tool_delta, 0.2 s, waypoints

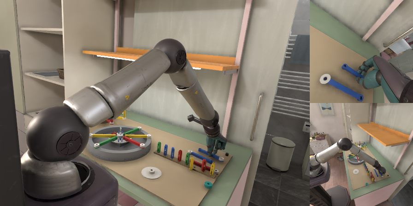R 308 453 853, 0 100 0, 69 0 73, 6, tips 15 37 124, 24 58 125, 6 58 125, -10 40 61, -21 40 55. Base. Camera 483, 2 26 97, 100 -8 0

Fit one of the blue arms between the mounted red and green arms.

R517482456500500504494t502515495i498491497m499492496r500500497l501499499
